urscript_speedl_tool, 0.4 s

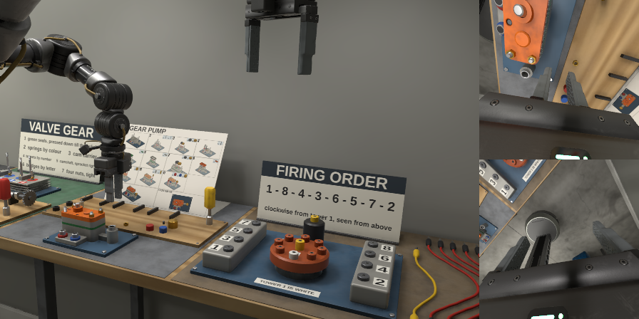R 58 -2 681, 0 100 0, 61 0 -79, 110. L -350 378 1167, 0 100 0, 36 0 93, 27. Camera 484, 1 22 98, 100 -3 0

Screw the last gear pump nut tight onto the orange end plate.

speedl(in_tool([0.000, 0.000, 0.000, 0.00, 0.00, 0.00]), a=5) # right
rq_move(0) # right
speedl(in_tool([-0.015, 0.064, 0.065, -0.01, 0.01, -1.33]), a=5) # left
rq_move(193) # left
